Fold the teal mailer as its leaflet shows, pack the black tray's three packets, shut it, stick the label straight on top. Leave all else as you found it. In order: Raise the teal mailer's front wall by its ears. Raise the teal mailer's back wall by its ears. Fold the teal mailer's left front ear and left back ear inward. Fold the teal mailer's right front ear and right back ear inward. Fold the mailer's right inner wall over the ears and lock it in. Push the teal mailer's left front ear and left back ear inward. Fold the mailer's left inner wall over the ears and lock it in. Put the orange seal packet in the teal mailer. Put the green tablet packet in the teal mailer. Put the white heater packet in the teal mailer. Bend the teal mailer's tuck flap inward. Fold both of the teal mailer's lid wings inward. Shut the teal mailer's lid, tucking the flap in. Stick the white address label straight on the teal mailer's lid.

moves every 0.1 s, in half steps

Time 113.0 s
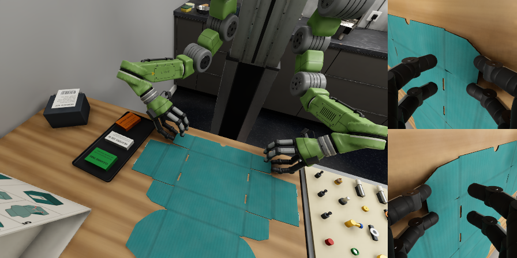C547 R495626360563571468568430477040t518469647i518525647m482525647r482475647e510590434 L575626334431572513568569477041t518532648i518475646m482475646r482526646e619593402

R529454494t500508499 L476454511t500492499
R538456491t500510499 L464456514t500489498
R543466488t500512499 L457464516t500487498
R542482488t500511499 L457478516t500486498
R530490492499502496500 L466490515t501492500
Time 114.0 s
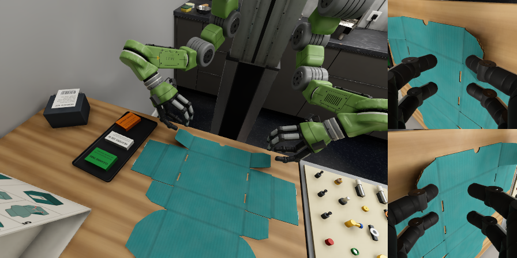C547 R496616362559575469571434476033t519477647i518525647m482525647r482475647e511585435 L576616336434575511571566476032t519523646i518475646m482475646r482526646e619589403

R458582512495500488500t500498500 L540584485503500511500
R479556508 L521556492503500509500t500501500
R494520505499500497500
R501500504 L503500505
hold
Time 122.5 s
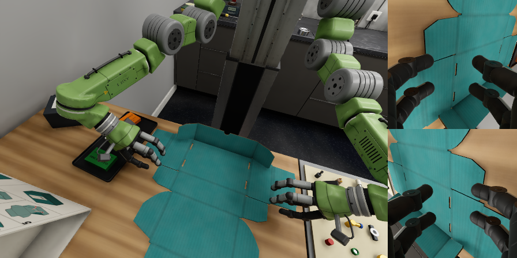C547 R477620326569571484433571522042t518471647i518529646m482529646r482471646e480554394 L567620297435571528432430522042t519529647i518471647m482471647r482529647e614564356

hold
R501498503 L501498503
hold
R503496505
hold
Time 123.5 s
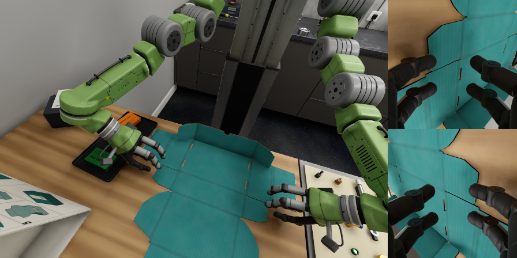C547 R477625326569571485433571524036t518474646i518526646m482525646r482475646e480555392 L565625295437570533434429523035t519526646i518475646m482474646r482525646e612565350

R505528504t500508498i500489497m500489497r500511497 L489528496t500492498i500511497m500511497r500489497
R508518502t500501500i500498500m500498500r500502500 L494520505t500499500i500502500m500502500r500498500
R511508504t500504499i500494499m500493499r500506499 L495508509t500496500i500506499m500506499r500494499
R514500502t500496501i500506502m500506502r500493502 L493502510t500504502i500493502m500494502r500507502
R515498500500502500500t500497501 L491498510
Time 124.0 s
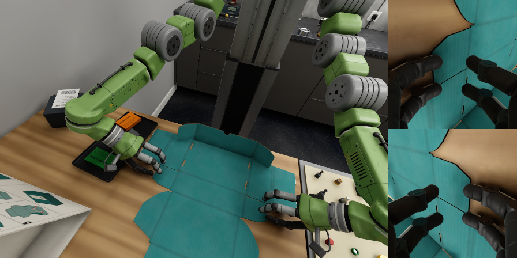C547 R479630325570570486433571524026t518478645i518520645m482519645r482481645e480558392 L563630295438570534434429524025t519522646i518481645m482480645r482519645e610564348

R515496498 L489496507
R511492499 L491494508i500494502
R506486500 L494488506i500494502
R506476502i500502501 L496478505
R508466500 L496468507
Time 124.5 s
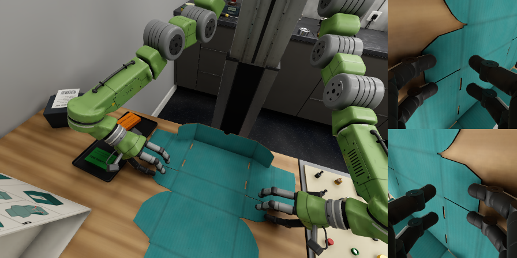C547 R481627324570570485434571525035t518475646i518525646m482525646r482474646e482557392 L560628295438571534433430524036t519525647i518473647m482475646r482526646e609564349

R516460501i500500501 L488458511i500500499
R526454498i500499500 L481454513i500502499
R533456494 L472454514
R536462490 L468462515i500501500e483496507
R532474491 L471474514
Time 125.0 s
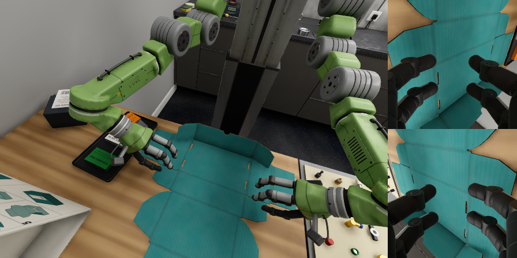C547 R487618323569571485433570525035t518475646i518525647m482525646r482474646e487555394 L555618298438571534433430524035t519525647i518474646m482475646r482526646e607562352

R523480493 L478480510
R499472497503500505500 L499474497497502495500
R474468502503500509500 L522468484497502491500e500480485
R450498514503500509500e488490492 L547496477497500491500e513496479
R438540523e481500494 L563540478e524512476
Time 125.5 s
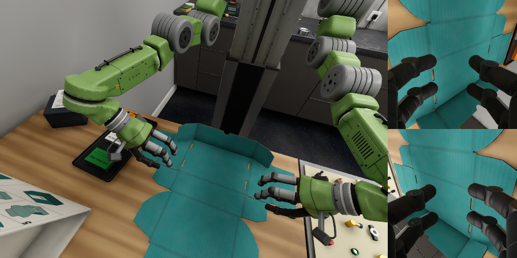C547 R484613322566574487430567526035t518475646i518525647m482525646r482474646e487553393 L556613296442574533430433526035t519525647i518474646m482475646r482526646e607561351

R447568521499498496500 L555568484501500504500
R460578515495498488500 L540578487503500511500
R478558510 L523558494503500509500
L510524501
R500502506
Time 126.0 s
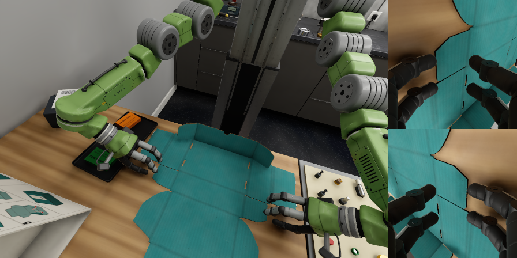C547 R475627325570570487434571525035t518475646i518525647m482525646r482474646e477556391 L565627292438570535434429524035t519525647i518474646m482475646r482526646e612562345

R504496508
hold
Re506548506 L501498504
hold
R503498503
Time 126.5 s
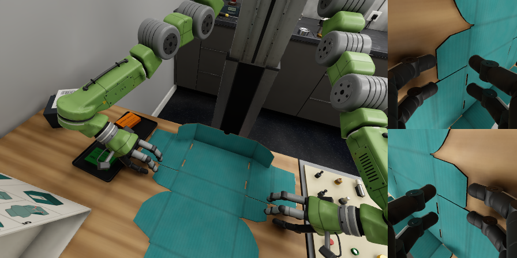C547 R475627325569571486433570524035t518475646i518525647m482525646r482474646e478556391 L565628292438570535434429525035t519525647i518474646m482475646r482526646e612562345

hold
R505496506
hold
hold
R513500506
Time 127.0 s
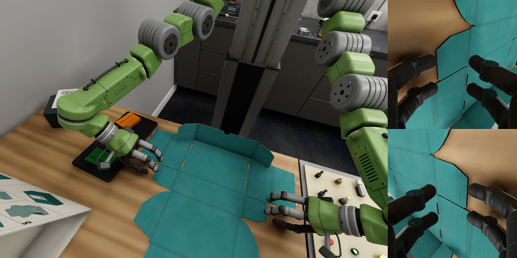C547 R475627325569571486433570524035t518475646i518525647m482525646r482474646e478556391 L565628292438570535434429525035t519525647i518474646m482475646r482526646e612562345

R520504508e514520509
R519510508e513526506
R513512504e506520500
R512508502e503516497
R513502500e505514497
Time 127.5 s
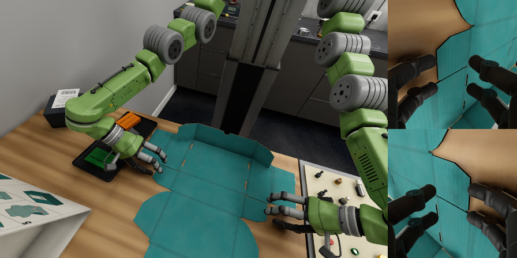C547 R478630326569571486433570525034t518475646i518525647m482525646r482474646e481562393 L565628292438570534434429525035t519525647i518474646m482475646r482526646e612563345

R513500498e507512498
R515498498i500501500e506514500 Le499496497
R512492502e506510500
R508484502e504506501
R506474502e504504501
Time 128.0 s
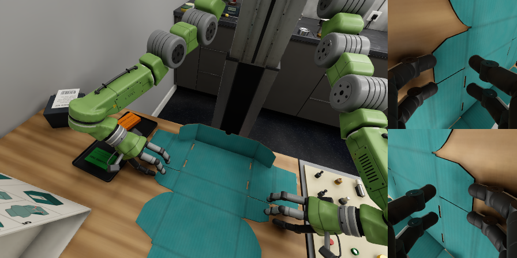C547 R481629325569571486433570525035t518475646i518526647m482525646r482474646e483565394 L565628292438570535434429525035t519525647i518474646m482475646r482526646e612563345

R508468500e504498501
R516460501e508494500
R524454497
R531458493501500498500
R536464490
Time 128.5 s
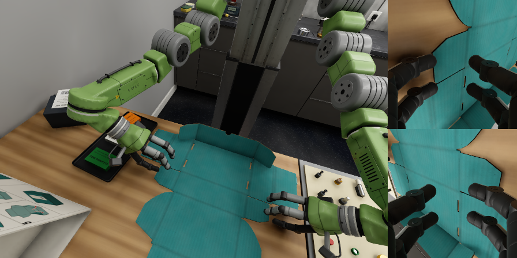C547 R486619323569571486433570525035t518475646i518526647m482525646r482474646e487564395 L565628292438570535434429525035t519525647i518474646m482475646r482526646e612562345

R534472492
R523480493500500500500
R499472497501500504500
R474466502503500509500
R450498514503500509500
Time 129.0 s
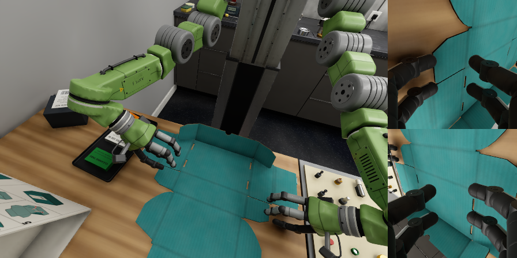C547 R489612321568572486432569525035t518475646i518526647m482525646r482474646e489560394 L565628292438570535434429525035t519525647i518474646m482475646r482526646e612562345

R436542524
R445570523497500495500e458522493 Le499496496
R459578517495500490500
R477558512497500491500
hold
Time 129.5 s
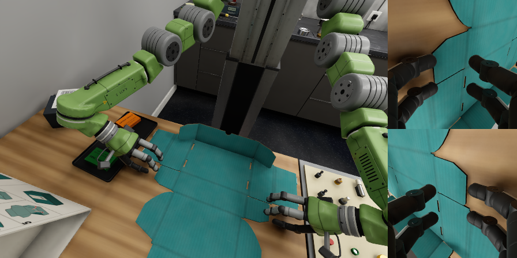C547 R475627325570570486434571525035t518475646i518526647m482525646r482474646e479562392 L565628292438570534434429525035t519525647i518474646m482475646r482526646e612562345

hold
hold
hold
hold
R518502503
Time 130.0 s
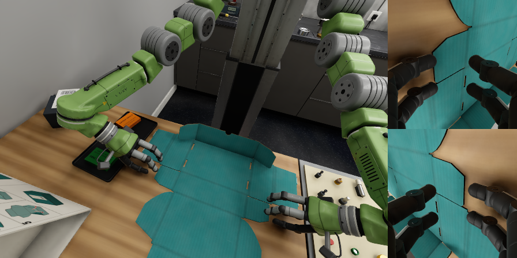C547 R475627325570570486434571524035t518475646i518526647m482525646r482474646e479562392 L565628292438570535434429525035t519525647i518474646m482475646r482526646e612562345

R532506504
R530510505
R516512503
R510508501
R511502499
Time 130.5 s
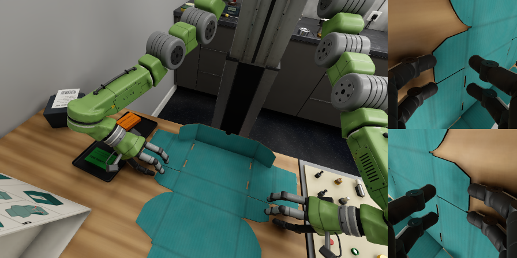C547 R480630325570570486434571525034t518475646i518525647m482525646r482474646e482566394 L565628292438570535434429525035t519525647i518474646m482475646r482526646e612562345

R515500498
R515498498
R512492502
R508484502
R506474502
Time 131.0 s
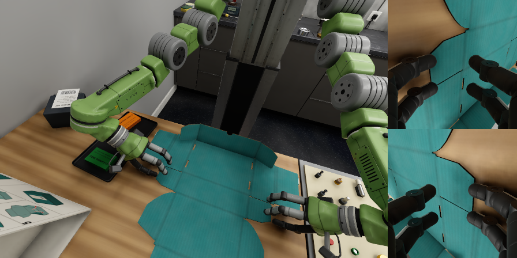C547 R483629324570570486434571525035t518475646i518526647m482525646r482474646e484566394 L565628292438570535434429525035t519525647i518474646m482475646r482526646e612562345

R510468503
R517460499e510494501
R525454495e515494500
R532456491 Le500502500
R534462492
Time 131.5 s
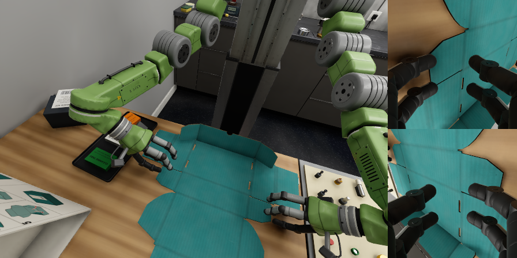C547 R486620323569571486433571525035t518475646i518526647m482525646r482474646e488565395 L565627292438570535434429525035t519525647i518474646m482475646r482526646e612562345

R531474493
R523478493500500500500
R501474498501500504500
R474468502503500509500
R448498513503498509500
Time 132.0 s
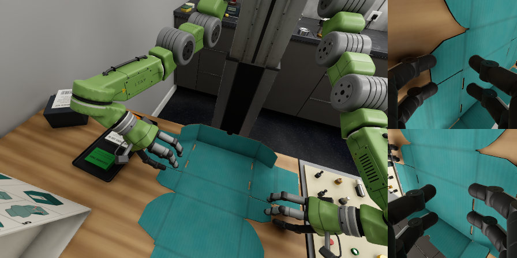C547 R490613321568572486432569525035t518475646i518526647m482525646r482474646e489561394 L565628292438570535434429525035t519525647i518474646m482475646r482526646e612562345

R437540522
R445572523499500496500
R459580517495502490500
R479556512496500492500
R494520506497500497500
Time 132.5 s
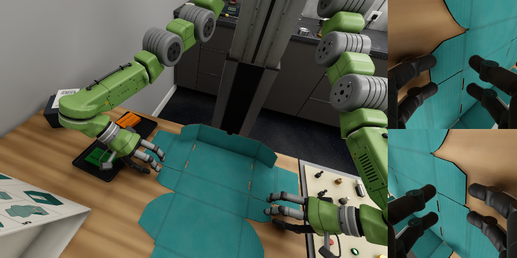C547 R477626325570571487433570525035t518475646i518526647m482525646r482474646e480563392 L565628292438570534434429525035t519525647i518474646m482475646r482526646e612562345

hold
hold
hold
hold
R514502502506500514500 L499502510496500486500
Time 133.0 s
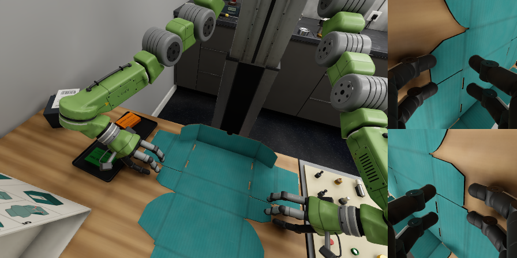C547 R477627325570570486434571524035t518475646i518526647m482525646r482474646e480563392 L565628292438570535434429525035t519525647i518474646m482475646r482526646e612562345

R527506502510500528500 L499504516489498474500
R534506504513500533500e557538511 L499506523487498467500
R532504506511500531500 L500506521489498469500
R522508503506498521500 L498508514493500481500
R513512500 L496512507
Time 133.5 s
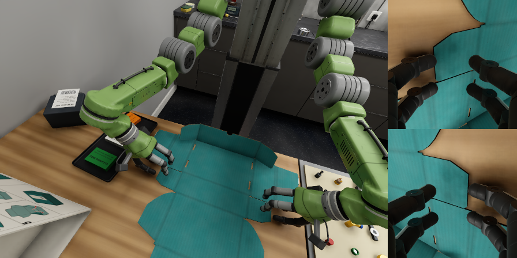C547 R482629325551586493419551529035t518475646i518526647m482525646r482474646e492570395 L565630295455585527419449529035t519525647i518474646m482475646r482526646e607568355

R507510498500500500500 L492510504
R509504499 L490504505500500500500
R511500499499500496500 L489500507501500503500
R513498500498500493500 L491500508502500507500i500498501
hold
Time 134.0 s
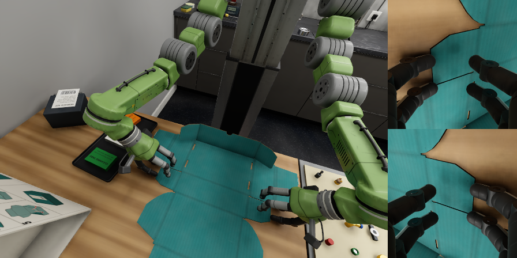C547 R484630324552585493419551529038t518475646i518528646m482525646r482474646e492571395 L563631296455585527419449529037t519525647i518473646m482475646r482526646e606569355

Ri500497500 Li500501501
Ri500495500 Li500502501
hold
R506504502500498494500i500494500 L496504505503502505500i500503501
R503504503495498482500 L498504506507502517500
R501502504491500470500i500493500 L503504503514502529500
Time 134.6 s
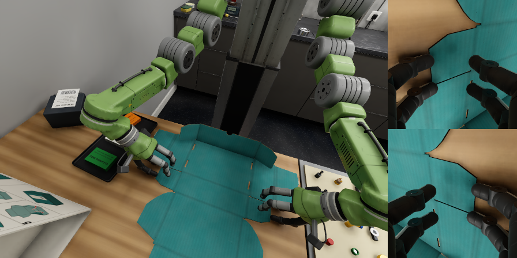C547 R484630324555583491422555528038t518475646i518529647m482525646r482474646e491570395 L564630296451583528422444528037t519525647i518472646m482475646r482526646e607568354

R499502504487500462500i500492500 L503504503516500536500i500505501
R499500504487500460500i500491500 L503502503515500538500
R501496503491498468500i500490499 L501498504511502531500i500505501e520488471
R506490502494498479500i500489499 L496492507508502521500
R512480502495498488500 L491482510507502513500i500507500
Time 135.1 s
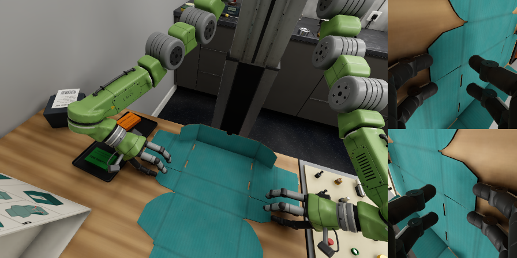C547 R482628325575565484439576522040t518475646i518531648m482525646r482474646e482566393 L565628295432565535439424522041t519525647i518469648m482475646r482526646e613565347

R517468499i500486498 L486470512i500509499
R528460498500498500500i500485497 L479458514499502502500i500514498
R539454495501498503500i500483497 L469452520499502497500i500518497e483502520
R549458492503498505500i500483497 L459456525497502495500i500521496
R549468490504498508500 L454468526498502493500i500519496
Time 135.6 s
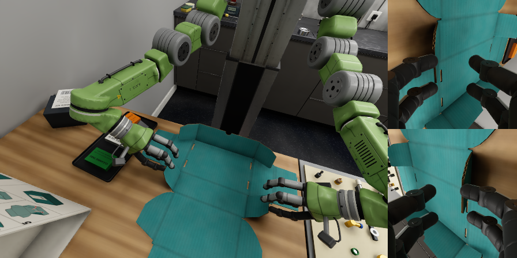C547 R489617323571568485435573523024t518475646i518515644m482525646r482474646e487564395 L559618298435568533435427523030t519525647i518479646m482475646r482526646e611565352

R541478490505498506500i500498500e526504496 L461480519500502494500i500510497
R526480491503498505500i500502501e516504495 L472480510499502496500i500504499
R500472494502500507500i500504501e503484490 L495472494498502493500i500501500e492490498
R475468499503500509500i500505501e496482492 L520466481497500491500i500499501e500464481
R450498512503500509500i500506501e474480488 L547498477496500492500i500496501e512474474
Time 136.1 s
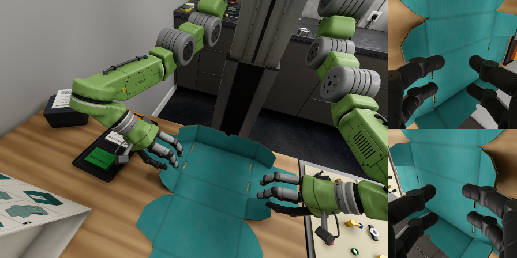C547 R489612321566574487430567525028t518475646i518519646m482525646r482474646e490562394 L557612296441574532430433525026t519525647i518483645m482475646r482526646e607562353

R437540522i500506501 L563538478i500492501
R445572523497500495500i500505501 L558574482503500505500i500492501
R460580515495500488500 L542580486505500510500
R478556510497500491500i500502500 L523556494503500509500
L508520500
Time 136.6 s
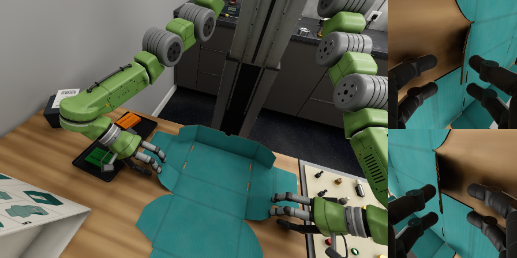C547 R478627324570570487434571524034t518475646i518525647m482525646r482474646e480562392 L568628291437569535434429523034t519525647i518475646m482475646r482526646e613562345

hold
hold
R505498506
hold
L501498504
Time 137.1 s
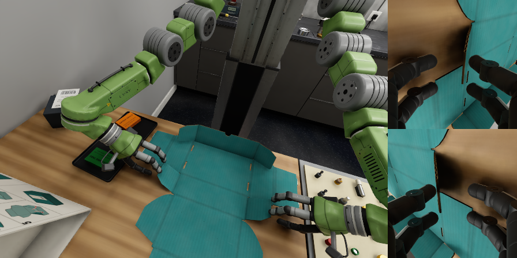C547 R478627324570570487433571524035t518475646i518525647m482525646r482474646e480563392 L568627292437570534434429524034t519525647i518475646m482475646r482526646e613562345

L500498506
hold
hold
hold
hold
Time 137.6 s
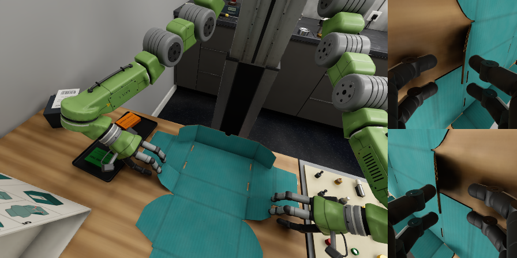C547 R478627324570570487433571524035t518475646i518525647m482525646r482474646e480563392 L568627292437570534434429524034t519525647i518475646m482475646r482526646e613562346

R511504493t500504500i500495500m500495500r500505500 L483506507t500494499i500504500m500504500r500496500
R522512482 L464514508500498500500
R537516476495502496500t500505500i500495500 L449516509498496506500t500495500m500504500r500496500
R545514476492504493500t500504500i500495500m500495500r500505500 L446512511496494511500t500496500i500504500m500504500r500496500
R535508488494504494500t500504500i500495500m500495500r500504500e513520500 L465506512t500496500i500504500m500504500r500496500
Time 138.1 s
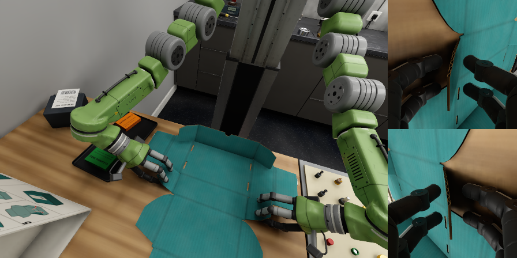C547 R485631318572568483436573522021t518481646i518518646m482519646r482480646e483564390 L558631293433567531436426523020t519519646i518482646m482480646r482521646e610565347

R515502498497502497500t500504500i500496500r500504500e504510499 L486504510501498504500t500495500i500503501m500504500r500496500
R505500504t500504500i500496500m500495500r500505500 Lt500496500i500502501m500504500r500496500
Rt500504500i500496500m500495500 Lt500496500i500503501m500504500r500496500
Rt500504500i500496500m500495500r500505500 Lt500496500i500504500m500504500r500496500
R501496504497500501500t500504500i500496500m500495500r500505500 L503498505497500501500t500496500i500504500m500504500r500496500
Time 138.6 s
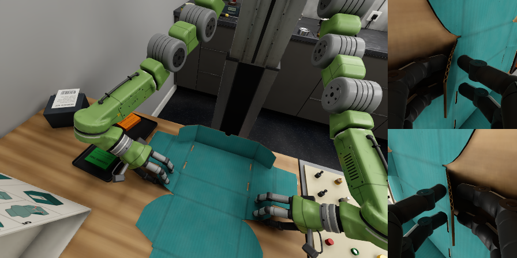C547 R486631318572567482437574522009t518487646i518512646m482512647r482486646e484566390 L557631293432567531437426522008t519512646i518488646m482486646r482515646e609567348

R503490509482500505500t500504500i500496500m500495500r500505500e517544533 L503492509483500507500t500496500i500504500m500504500r500496500e508544534
R506486514468498509500t500504500i500496500m500495500r500505500e530576558 L506486514469502513500t500496500i500504500m500504500r500496500e516572564
R507484523455496511500t500504500i500496500m500495500r500505500e538582573 L509482524459504519500t500496500i500504500m500504500r500496500
R508480528443496516500t500504500i500500499m500495500r500501500 L511480526447504523500t500496500i500505500m500504500r500496500
R510482528432492517500t500504500i500499499r500500499 L511482526437508528500t500496500i500500499m500504500r500501500
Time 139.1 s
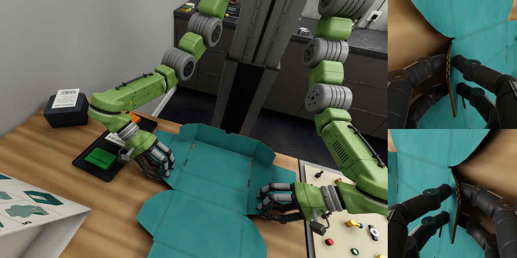C547 R487627322566564459428569493003t518493646i518512648m482506647r482489647e492583406 L558628297423563509449430550001t519506646i518489648m482491646r482512647e613583366

R510488528422484515500t500501499i500493497m500497498r500506497 L515490526429516534500i500501499m500504500
R507494523416474516500t500505497i500485494m500491495r500514495 L516494522425524539500t499500500i500505498m500501500r500497499
R507502519415466518500t500509494i500476489m500484490r500523490 L518500516422532541500t500495497i500515494m500507496r500487495
R506504514418458521500t500512493i500471485m500481489r500529486 L517502512422540534500t500490495i500524490m500515492r500477491
R507506513423450524500t500509495i500472486r500530485 L515504507425548527500t500486492i500529486m500520489r500471486
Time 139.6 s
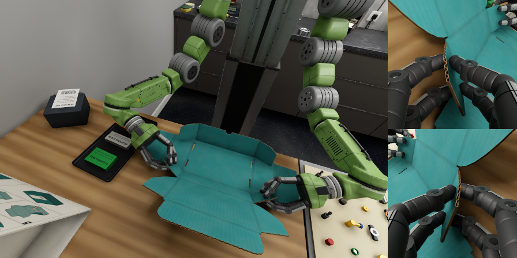C547 R489626326572537442431530434000t519498643i518512646m482499643r482485649e497594419 L562626302407536499487471595000t518502645i518488647m482500643r482516648e619595380

R506506508431448527500i500473487m500485491 L511504505429550520500t500488493i500529486m500514492r500471486e510488449
R505506504442450530500t500508496i500474488m500487492 L510504503437548514500i500528487m500511494r500469485
R506506502451452531500i500475489m500488493 L505504504444546506500t500489494r500470485
R507500498459454531500 L501500503449544501500m500512493
R508502494471468525500 L500502500465528498500t500490495m500514491
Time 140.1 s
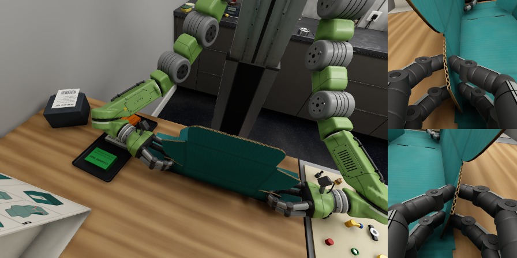C547 R489626327585530458463479410000t519497643i518511645m482499644r482485649e488588409 L565626302406529518525521594000t519501644i518488647m482498645r482513648e621589366

R509500484490490512500i500476490m500486491r500531483 L499502491488500498500
R511500478506510500500 L498502485506474500500m500517488r500475486
R513500473514522494500 L499502483516456501500
R513500473514526494500 L501500484519448500500
R512500476514526494500i500477491 L500500485517450499500
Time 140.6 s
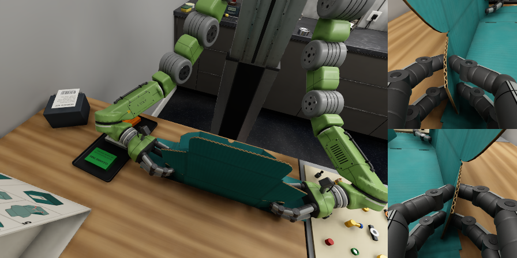C547 R491626320581528448450486415000t519497644i518511646m482500644r482486649e489589409 L566627296404527492495513599000t519502644i518489647m482497644r482511647e621595376

R507500483511520497500 L499500489513464500500m500519488r500477488
L497502495506482500500
L499502497
R503502499
hold
